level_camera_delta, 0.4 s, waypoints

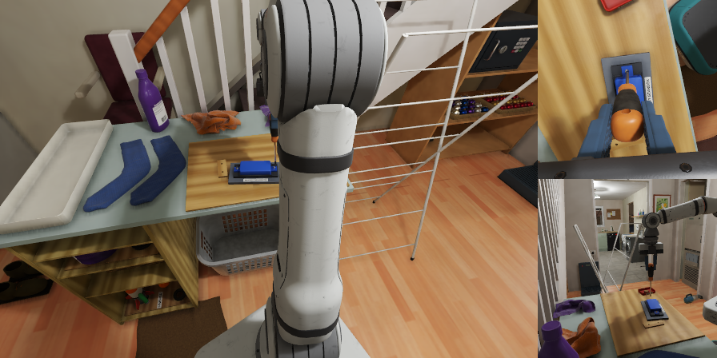R 16 356 593, 2 100 -1, -2 -1 -100, 27. Camera 567, 0 70 71, 100 0 0

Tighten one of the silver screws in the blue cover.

R499499496499396501491
